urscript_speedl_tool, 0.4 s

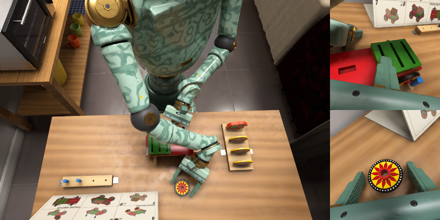R 83 868 56, -46 59 -67, -83 -1 56, 80. L 28 795 244, -38 49 -79, -90 0 43, 0. Base. Camera 885, 1 91 42, 100 -1 0

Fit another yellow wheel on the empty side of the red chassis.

speedl(in_tool([-0.001, 0.000, 0.001, 0.01, 0.01, 0.01]), a=5) # right
rq_move(188) # right
speedl(in_tool([0.000, 0.000, 0.000, 0.00, 0.00, 0.00]), a=5) # left
rq_move(255) # left
set_base([0.000, 0.000, 0.000])
